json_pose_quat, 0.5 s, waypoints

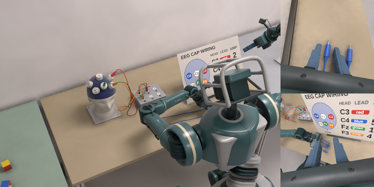R 370 -369 1124, 53 45 -71, 42 -87 -24, 27. L 385 -215 776, -14 -70 -70, -98 21 -1, 27. Base. Camera -714 753 2116, 69 -32 -66, -45 -89 -3
{"right": {"position": [0.370, -0.369, 1.124], "rotation": [0.191, -0.912, -0.162, -0.326], "gripper": 0.027}, "left": {"position": [0.385, -0.215, 0.776], "rotation": [0.298, 0.580, -0.717, 0.245], "gripper": 0.027}, "base": [0.000, 0.000, 0.000]}

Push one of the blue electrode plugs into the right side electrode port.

{"right": {"position": [0.371, -0.369, 1.124], "rotation": [0.191, -0.913, -0.159, -0.324]}, "left": {"position": [0.386, -0.215, 0.775], "rotation": [0.298, 0.581, -0.717, 0.245], "gripper": 0.000}}
